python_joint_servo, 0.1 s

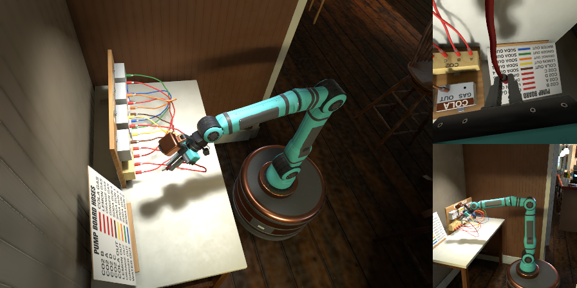R joints -3 -3 102 13 34 -18, 785 70 241, 73 17 -67, -23 97 0, 13. Camera 908 649 1229, -28 -52 -81, -94 31 12
arm.servo_j([-0.057, -0.056, 1.788, 0.235, 0.585, -0.309])
arm.gripper.move(0.013)

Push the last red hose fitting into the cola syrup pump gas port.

arm.servo_j([0.017, -0.031, 1.770, 0.137, 0.568, -0.179])
arm.gripper.move(0.000)
